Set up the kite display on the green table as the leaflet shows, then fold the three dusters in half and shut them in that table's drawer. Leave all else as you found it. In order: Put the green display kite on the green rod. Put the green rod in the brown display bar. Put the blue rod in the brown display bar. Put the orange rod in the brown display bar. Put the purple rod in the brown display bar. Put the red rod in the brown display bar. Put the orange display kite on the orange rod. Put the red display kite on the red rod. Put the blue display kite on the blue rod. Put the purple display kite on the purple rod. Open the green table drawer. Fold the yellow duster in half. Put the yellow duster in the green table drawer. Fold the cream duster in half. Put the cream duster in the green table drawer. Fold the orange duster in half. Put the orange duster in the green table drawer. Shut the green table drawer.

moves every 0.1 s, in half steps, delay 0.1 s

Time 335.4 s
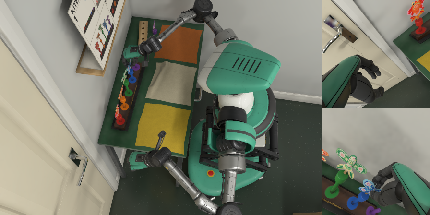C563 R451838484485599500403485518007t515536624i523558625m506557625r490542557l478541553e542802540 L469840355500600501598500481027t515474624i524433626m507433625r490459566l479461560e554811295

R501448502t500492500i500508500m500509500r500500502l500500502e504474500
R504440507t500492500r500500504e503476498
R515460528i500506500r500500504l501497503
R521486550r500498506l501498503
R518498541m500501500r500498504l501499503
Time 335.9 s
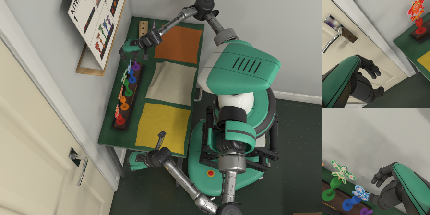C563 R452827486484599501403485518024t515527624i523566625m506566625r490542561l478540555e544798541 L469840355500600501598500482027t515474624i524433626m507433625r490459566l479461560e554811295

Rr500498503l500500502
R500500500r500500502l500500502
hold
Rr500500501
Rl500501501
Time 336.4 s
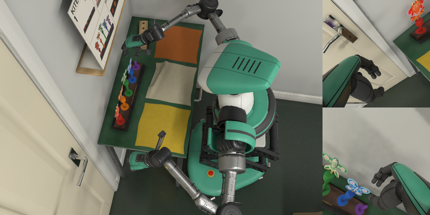C563 R454827491484599501403485518026t515526624i523567625m506567625r490540566l478538559e548799543 L469840355500600501598500482027t515474624i524433626m507433625r490459566l479461560e554811295

R501498502
R501498502
hold
hold
R512500528
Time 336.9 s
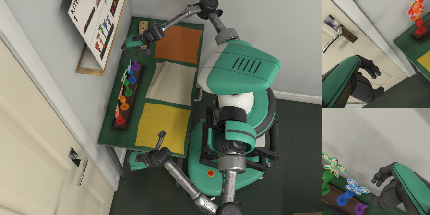C563 R454827492484599501403485518026t515526624i523567625m506567625r490540566l478539560e548799543 L469840355500600501598500481027t515474624i524433626m507433625r490459566l479461560e554811295

R525500555
R530502568
R529504569
R525508567504498495500
R522514566507498493500
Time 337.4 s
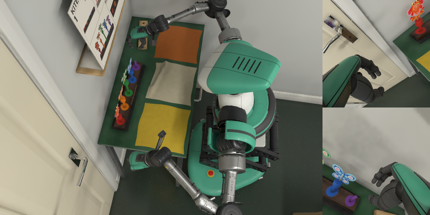C563 R460827506484599501403485518026t515526624i523567625m506567625r490540566l478539560e560802548 L469839355500600501598500481027t515474624i524433626m507433625r490459566l479461560e554811295

R519516566509498492500
R520518567509498492500
R520516567507500493500
R522516566507500493500
R521516565509498492500
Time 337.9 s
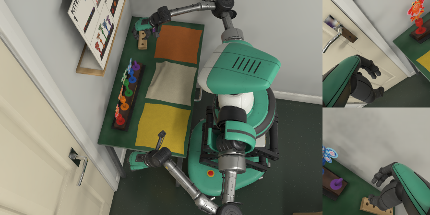C563 R466832524491599508402490516026t515526624i523567625m506567625r490540566l478539560e569805550 L469839355500600501598500481027t515474624i524433626m507433625r490459566l479461560e554811295

R519518566509498492500
R519518566507498493500
R522516566509498495500
R522516566510500494500
R522518566509500492500
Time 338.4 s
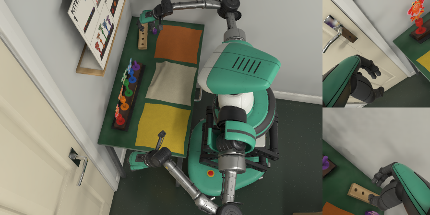C563 R471837542497599516401495513026t515526624i523567625m506567625r490540566l478539560e577807551 L469840355500600501598500481027t515474624i524433626m507433625r490459566l479461560e554811295

R519520566506498494500
R518524564505498497500
R518530564
R517532562
R515534563
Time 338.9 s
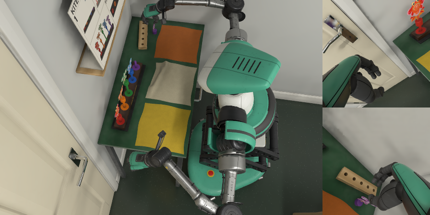C563 R477843560501598520401498512026t515526624i523567625m506567625r490540566l478539560e583808551 L469839355500600501598500481027t515474624i524433626m507433625r490459566l479461560e554811295

R515534559
R513528548
R509518534
R504508518
hold
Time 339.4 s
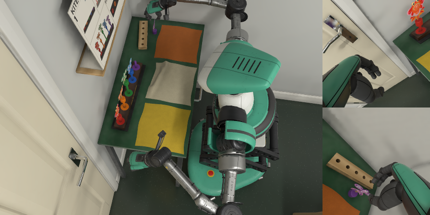C563 R480850572501598520401498512026t515526624i523567625m506567625r490540566l478539560e587809550 L469839355500600501598500481027t515474624i524433626m507433625r490459566l479461560e554811295

R500500500
hold
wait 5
R500504500t500504500i500496500m500496500
R500510500t501504499i500498499m500498499r500500499l501500499
R500516500t500502500i500499500m500498500r500500499l501500500
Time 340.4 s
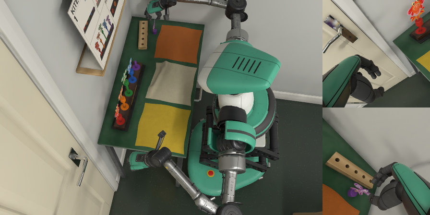C563 R480851573501598521401498512023t515528624i523565625m506565625r490540566l478539560e587809550 L469839355500600501598500481027t515474624i524433626m507433625r490459566l479461560e554811295

R499518498t500501500i501500500m500499500r500500499
R499518498t500504499i500498500m500497499r500500499l500500499
R500520500t500501500i500498500m500499500r500500501l500499500
R500522500t500502500m500499500r500501500
R500522500t500499501r500500501l500500501
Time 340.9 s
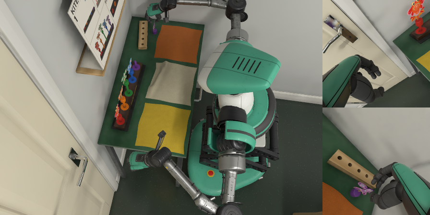C563 R479856572501598521401498512017t515531624i524564625m506563625r490540566l479539559e587809550 L469839355500600501598500481027t515474624i524433626m507433625r490459566l479461560e554811295

R499520498t500502500i500499500m500499500
R499520498502500499500t500499500m500500501
R500516500t500499500m500501500
R500510500
R500504500
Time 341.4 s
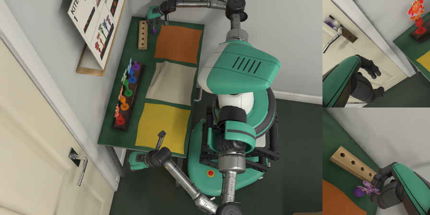C563 R479861572501598521401499512017t515531624i524563625m506563625r490540566l478539560e586809550 L469840355500600501598500481027t515474624i524433626m507433625r490459566l479461560e554811295

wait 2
Rt500502500i500498500m500498500
Rt500504500i500496500m500496500
Rm500496500
Rt500504500i500496500m500496500
Rt500504500i500496500m500496500
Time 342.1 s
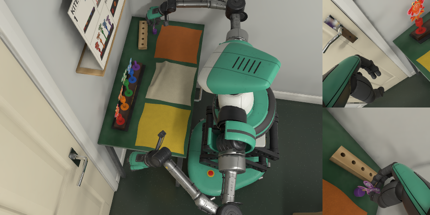C563 R479862572501598521401498512013t515533624i524560625m506561625r490540566l478539560e586809550 L469840355500600501598500481027t515474624i524433626m507433625r490459566l479461560e554811295

Ri500496500m500496500
Rt500504500i500496500m500495500
Rt500499500i500501500m500498500
Rt500504498i499499499m500499499r500500499l500500499
Rt501508497i499497499m500498498r500500497l501500497
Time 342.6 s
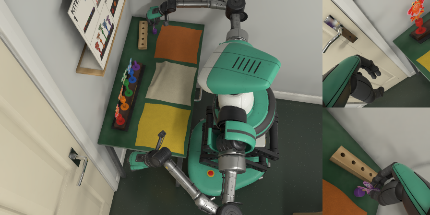C563 R479862572501598521401498512005t515536625i524556626m506556626r490540566l478539560e586809550 L469839355500600501598500481027t515474624i524433626m507433625r490459566l479461560e554811295

hold
Rr500500497l501501497
Rr500500497l500500498
Rr500500497l500500498
Rr500500497l500500498
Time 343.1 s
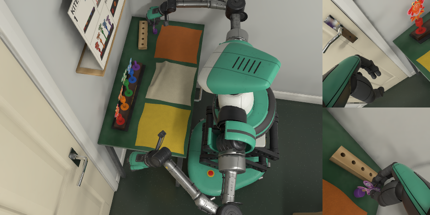C563 R479862572501598521401498512004t515537624i523556626m506556625r490540562l479540556e586809550 L469839355500600501598500481027t515474624i524433626m507433625r490459566l479461560e554811295

hold
Rr500501498l500501498
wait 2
R502486499t500506499r500501499l500501499
R502470499
R503452498
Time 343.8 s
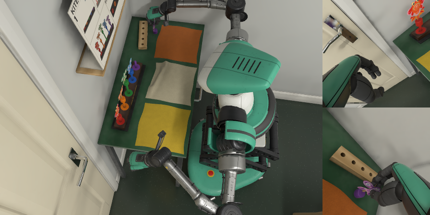C563 R479862572501598521401499512004t515537624i524556626m506556625r490541558l478541553e586809550 L469840355500600501598500481027t515474624i524433626m507433625r490459566l479461560e554811295

R502444492
R494450471500502500500
R484462451
R480470444500502500500
R479470443498504501500
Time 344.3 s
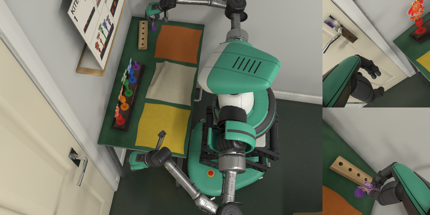C563 R479850568501598521401498513004t515537624i524556626m506556625r490541558l478541552e586809550 L469839355500600501598500482027t515474624i524433626m507433625r490459566l479461560e554811295

R479470443
R479470443501502502500
R480472442501502502500
R479474440
R475480440500502500500
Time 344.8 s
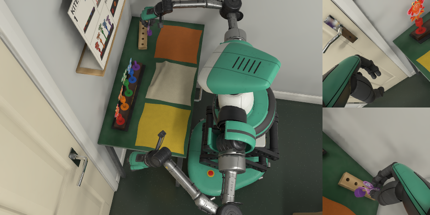C563 R473841551500598521401497516004t515537624i524556626m506556625r490541558l478541552e579808551 L469839355500600501598500481027t515474624i524433626m507433625r490459566l479461560e554811295

R472486440500504500500
R472488440
R474488439499502503500e460488496
R474488439e458488493
R474488439501502502500
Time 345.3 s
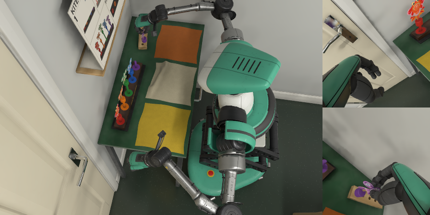C563 R466838535500598521402496518004t515537624i524556626m506556625r490541558l478541552e568807550 L469840355500600501598500481027t515474624i524433626m507433625r490459566l479461560e554811295

R474492439
R472490440501502502500
R474492439
R478498438498502501500
R483506438
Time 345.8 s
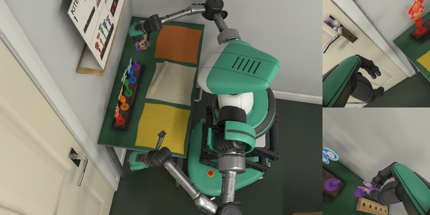C563 R458835519499598522402495519004t515537624i524556626m506556625r490541558l478541552e555805547 L469839355500600501598500482027t515474624i524433626m507433625r490459566l479461560e554812295

R487512440
R490514450
R494512464
R497506480
hold
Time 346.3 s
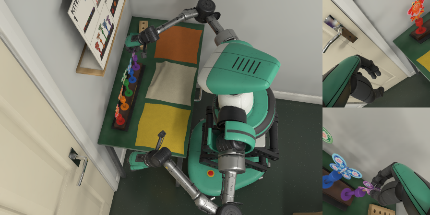C563 R455838505499598521402495520004t515537624i524556626m506556625r490541558l478541552e546805543 L469840355500600501598500481027t515474624i524433626m507433625r490459566l479461560e554812295

hold
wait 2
R502500499
R502502499
R502504499
R502506499
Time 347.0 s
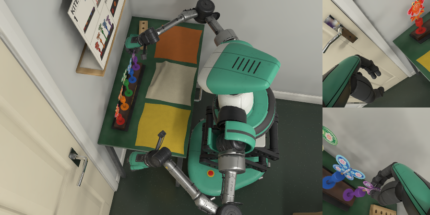C563 R455838504499598521402495520004t515537624i524556626m506556625r490541558l478541552e545805542 L469840355500600501598500481027t515474624i524433626m507433625r490459566l479461560e554812295

R502506499
R500508500e499496498
R500508500e499496498
R500506500501500502500e499498498
R502508499
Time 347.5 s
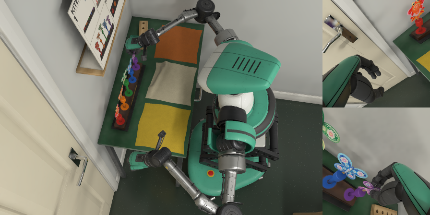C563 R455840504499598521402495520004t515537624i524556626m506556625r490541558l478541552e545805542 L469839355500600501598500481027t515474624i524433626m507433625r490459566l479461560e554811295

R500506500
R500506500
hold
R502502499
hold
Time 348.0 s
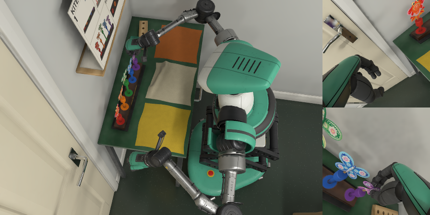C563 R455842504499598521402494520004t515537624i524556626m506556625r490541558l478541552e546806543 L469840355500600501598500481027t515474624i524433626m507433625r490459566l479461560e554811295

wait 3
R500500500499502498500
hold
R498502501499504498500
R499504503498506501500
R499506503497506499500
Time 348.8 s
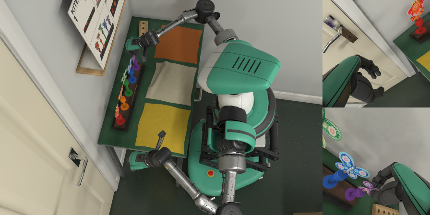C563 R455842504500598521403495522004t515537624i524556626m506556625r490541558l478541552e545806542 L469839355500600501598500481027t515474624i524433626m507433625r490459566l479461560e554811295

R499506503
R498506501
R500506500
hold
hold
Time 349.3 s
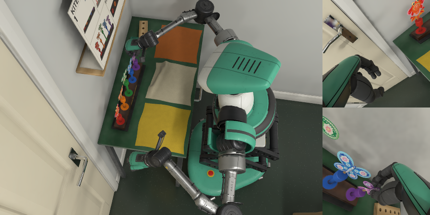C563 R455844504501598519403496524004t515537624i524556626m506556625r490541558l478541552e545806542 L469840355500600501598500481027t515474624i524433626m507433625r490459566l479461560e554811295

R501502502
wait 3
R500500500t501503499i500498499m500499500
Rt500501500i500499500m500499500
Rt500499500i500501500m500501500
R500498500t500498500i500502500m500502500
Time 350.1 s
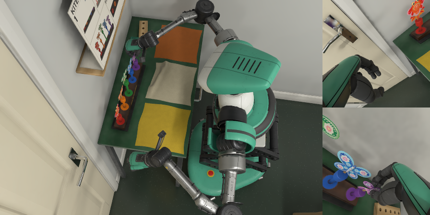C563 R455844504501598519403496524005t515537624i524556626m506557625r490541558l478541552e545806542 L469840355500600501598500481027t515474624i524433626m507433625r490459566l479461560e554811295

R500484500t500498500i500503500m500503500
R500468500t500497500i500503500m500503500
R502450499t500492500i500509500m500508500r500500502l500499502
R506440501t500492500i500509500m500508500r500499504
R528454507494498499500l501498503
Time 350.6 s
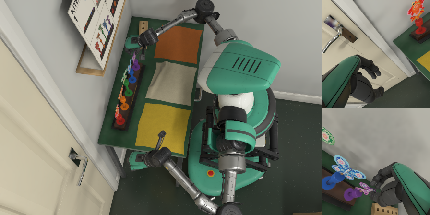C563 R455838504501598519403496524014t515532625i524561626m506561625r490541558l478541552e544805542 L469839355500600501598500481027t515474624i524433626m507433625r490459566l479461560e554811295

R552476515488496500500l501498503
R565488521484496501500r500500502l501499503
R567490522484496501500l500499502
R568490519486496499500r500500502l500500502
R565490518486494499500r500500502l500500502
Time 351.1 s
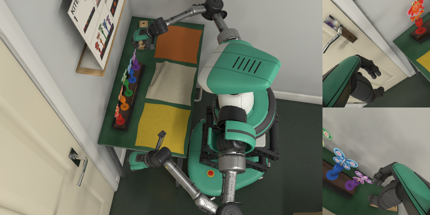C563 R467831508500600510402497522026t515527625i524568626m506567625r491541563l479539557e558805547 L469839355500600501598500481027t515474624i524433626m507433625r490459566l479461560e554811295

R553492517487496498500
R538494512490498499500r500500502
R520498506494498499500l500500501
hold
hold
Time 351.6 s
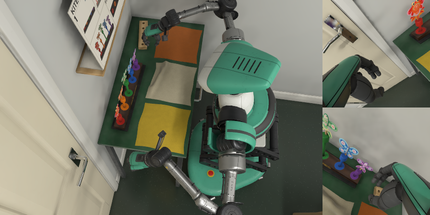C563 R480829511499600500402499519026t515526625i524568626m506567625r491540566l479539559e573806550 L469839355500600501598500481027t515474624i524433626m507433625r490459566l479461560e554811295

Ri500499500
hold
B494501500
B483502499
B470504498
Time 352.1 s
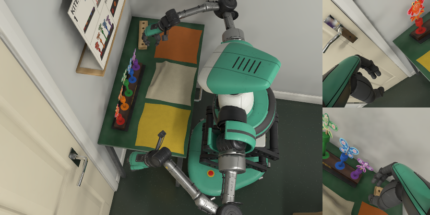C563 R480830511500600500402500519026t515526625i524567626m506567625r491540566l479539560e573806550 L469840355500600500598500481027t515474624i524433626m507433625r490459566l479461560e555811295

B459505498
B450506497
B443507497
B437508496
B434508496
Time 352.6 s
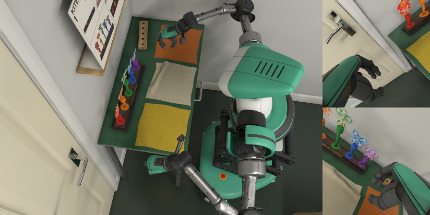C563 R503830506500600500402500520026t515526625i524567626m506567625r491540566l479539560e597806545 L491840350500600501598500481027t515474624i524433626m507433625r490459566l479461560e576811289

B434509496
B437508497
B442507497
B449506497
B458506497
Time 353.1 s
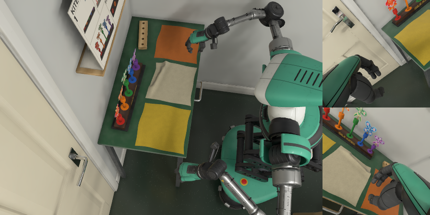C563 R537829498500600500402499521026t515526625i524567626m506567625r491540566l479539560e631806536 L523839343499600501598501479027t515474624i524433626m507433625r490459566l479461560e607811281

B469504498
L496502501499500498500 B481503499
hold
hold
hold
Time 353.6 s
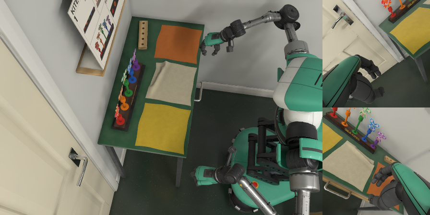C563 R552829495499600500402499522026t515526625i524567626m506567625r491540566l479539560e646806532 L537839339500600500598500479027t515474624i524433626m507433625r490459566l479461560e620811277

hold
hold
E503503
E518517
E537534
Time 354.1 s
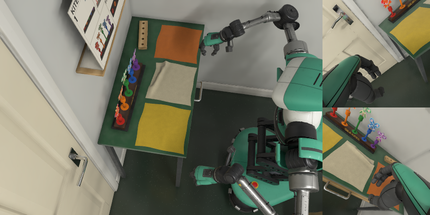C563 R551829495500600500402500522026t515526625i524567626m506567625r491540566l479539560e645806532 L536839340500600500598500479027t515474624i524433626m507433625r490459566l479461560e620811277

E547543
E538534
hold
R500500500
L500500500
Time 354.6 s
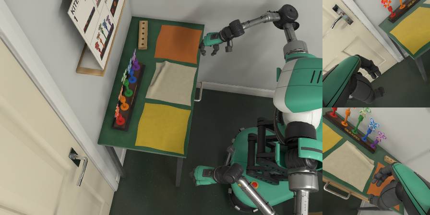C563 R551829495500600500402500522026t515526625i524567626m506567625r491540566l479539560e645806532 L536840340500600500598500479027t515474624i524433626m507433625r490459566l479461560e619811277

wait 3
Ri500501500
Rt512505500i501509501m500504501r500500501
Rt538522493i502534498m500518504r499499513l500501503
Rt550541478i503558486m500550500r496522546l498506526
Rt538555463i502558477m498574481r493573549l488539544
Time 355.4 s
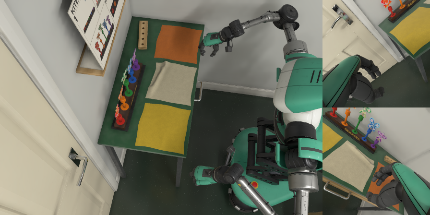C563 R551830495500600500402500522028t522529625i524573626m506570626r491540567l479539560e645806532 L536840340500600500598500479027t515474624i524433626m507433625r490459566l479461560e619811277

Rt505558456i500538478m498559478r493603515l478572527
Rt490539469i500517486m498534478r496581486l482573501
Rt490519485l495546484
Rt495505497i499495503m500502498l500513491
Rt501499501i498474512m500483511r501493505l502502498
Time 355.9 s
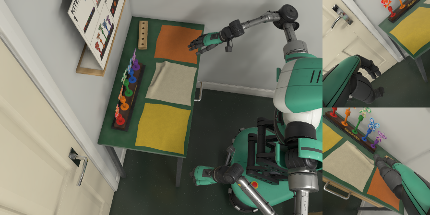C563 R551830495500600500402500522028t559601575i527639602m504650605r483642601l459616592e645806532 L536840340500600500598500479027t515474624i524433626m507433625r490459566l479461560e619811277

Rt503496503i497454509m500457515r502469514l504487507
Rt506495503i498452498m500446506r503449510l507467509
Rt506495503i499470493m500457496r503453500l507460501
Rt502498501m500478494r502467492l505469495
Rt501498501i500496497m500491497r501485494l502484494
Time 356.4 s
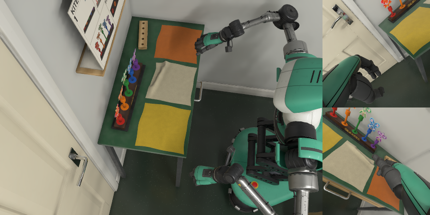C563 R551830495500600500402500522000t564597578i523584607m504595616r486593612l466586598e645806532 L536840340500600500598500479027t515474624i524433626m507433625r490459566l479461560e619811277

Rm500495497l501493498
Rt500499501i500499499l499499501
Rl501499501
hold
Rl501499501
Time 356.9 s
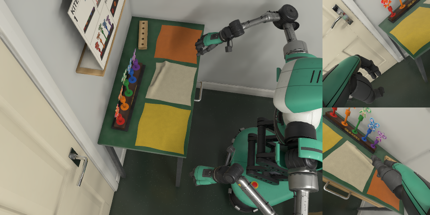C563 R551830495500600500402500522000t565596580i523581605m505584611r487578606l468571593e645806532 L536840340500600500598500479027t515474624i524433626m507433625r490459566l479461560e619811277

Rl501499501
hold
Rl501499501
hold
Rl500499501
hold
Rl500499501
hold
Rl500499501
R500502500l500500503
R500514496501500502500l500501503
R502532488502498504500l500502502
